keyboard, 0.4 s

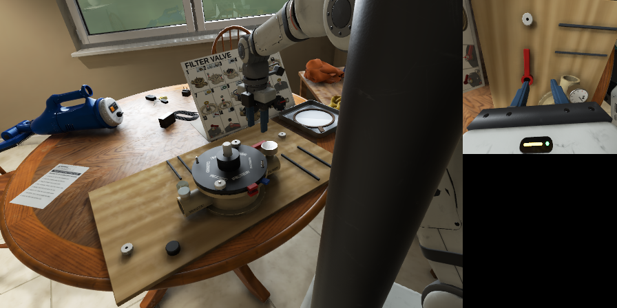R 40 400 714, -1 100 0, 65 0 -76, 44. Base. Camera 529, -6 57 82, 100 10 0

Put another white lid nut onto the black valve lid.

> d26 f15 w29 q16
